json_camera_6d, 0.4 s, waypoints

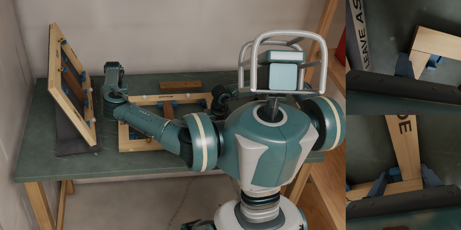R 178 75 1607, -3 74 68, 99 -6 12, 76. L -252 -33 1701, -4 74 67, 99 -6 12, 0. Base. Camera 1149, 4 -74 -67
{"right": {"position": [0.178, 0.075, 1.607], "rotation": [-0.127, -0.674, 0.727, 0.991, -0.061, 0.117], "gripper": 0.076}, "left": {"position": [-0.252, -0.033, 1.701], "rotation": [-0.128, -0.671, 0.731, 0.991, -0.058, 0.120], "gripper": 0.000}, "base": [0.000, 0.000, 0.000]}

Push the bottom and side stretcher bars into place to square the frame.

{"right": {"position": [0.178, 0.079, 1.611], "rotation": [-0.126, -0.672, 0.729, 0.991, -0.058, 0.117], "gripper": 0.065}, "left": {"position": [-0.251, -0.033, 1.701], "rotation": [-0.127, -0.670, 0.731, 0.991, -0.059, 0.118], "gripper": 0.000}, "base": [0.000, 0.000, 0.000]}
